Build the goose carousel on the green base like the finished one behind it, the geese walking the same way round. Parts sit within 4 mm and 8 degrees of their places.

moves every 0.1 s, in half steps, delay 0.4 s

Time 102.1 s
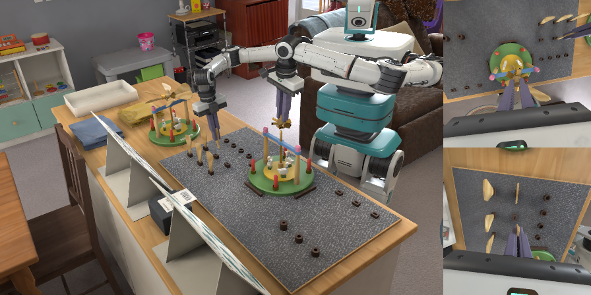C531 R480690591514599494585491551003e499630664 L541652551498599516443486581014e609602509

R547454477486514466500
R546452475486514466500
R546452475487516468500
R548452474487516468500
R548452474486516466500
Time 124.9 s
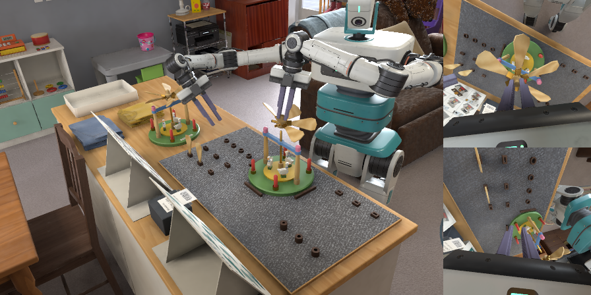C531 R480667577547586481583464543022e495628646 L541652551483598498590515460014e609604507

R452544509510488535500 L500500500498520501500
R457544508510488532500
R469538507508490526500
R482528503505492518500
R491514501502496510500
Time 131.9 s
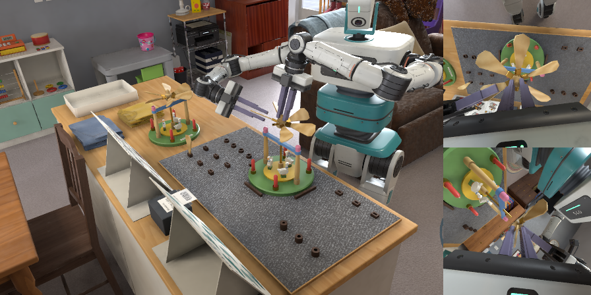C531 R527652558585530456548421538016e499639657 L541652551480598500572515432014e611606505

R424476541501498502506
R428486540503494515500
R435502536507490527500 L500500500500502500500
R436514535509488533500 L500498500498516501500
R436524535510488535500 L500500500495530503500
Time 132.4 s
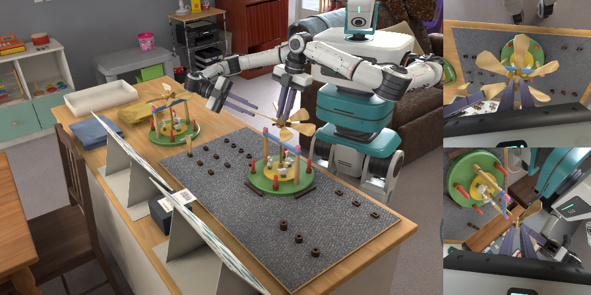C531 R516649564585530456548421538016e498637658 L541652551480598500572515432014e611606505

R438530536510488535500 L500500500495534503500
R438532534510488535500 L500500500495534503500
R440536532510488535500e495470486 L500500500495536503500
R440540532510488535500e497470492 L501500502495536503500
R438540534510490535500e498474497 L501498502497534502500
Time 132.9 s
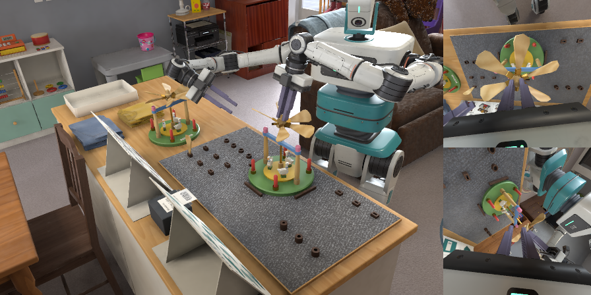C531 R497651574577554466564433539022e496632651 L541652551478598501561514422014e611606505

R439542531508488536500e498474501 L500498500496534501500
R439542531508488536500 L500500500494536502500
R439542531510490535500 L500500500495536503500
R439544531510490535500 L500500500495534503500
R440544530510488535500 L500500500495534503500
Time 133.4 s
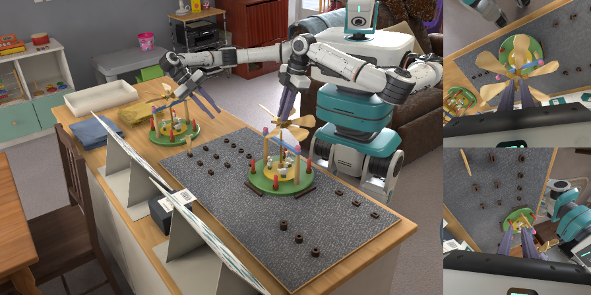C531 R480661583558578479578453542022e495625647 L541652551477597505530512405014e613607503

R440544530510488535500 L500500500495536503500
R440544530508488536500 L500500500497534502500
R442544528507490534500 L500498500498520501500
R445544526509490533500
R459538519507492527500 L500500500
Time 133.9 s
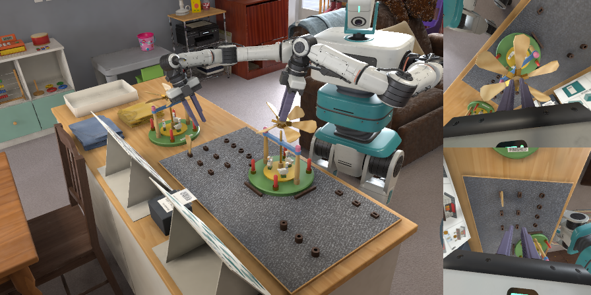C531 R463674592531595491584477548022e495623649 L541652551476597508496507400014e614609502

R476530512504494519500 L500500500
R489516505502496510500
hold
R500500500
hold
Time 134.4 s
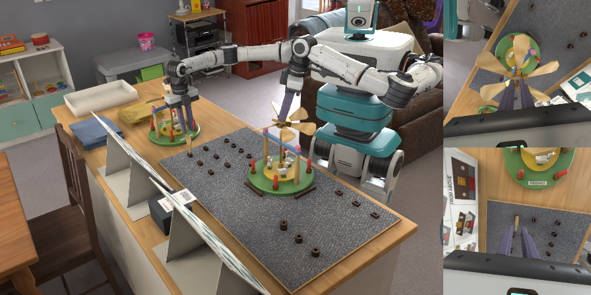C531 R449686598501600499583499556022e496625656 L541652551476597510483506402014e614610501

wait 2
R500530500
R500558500500502500500
R500568500
R500564500
R500550500
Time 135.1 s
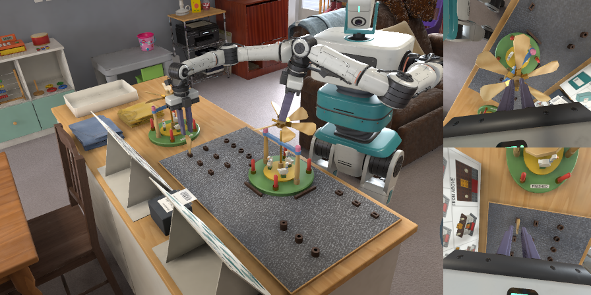C531 R448686598500600500582500557022e496625656 L541652551476597510484506402014e614610501

R500534500
R500516500
R500504500
hold
R500500500500500500478
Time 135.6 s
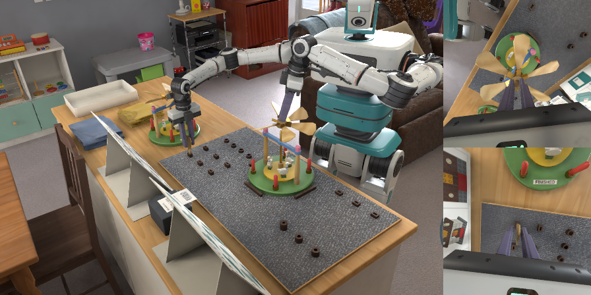C531 R448703599500600500583500556022e497630656 L541652551476597510484506402014e614610501

hold
hold
hold
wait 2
R500484500
R500456500
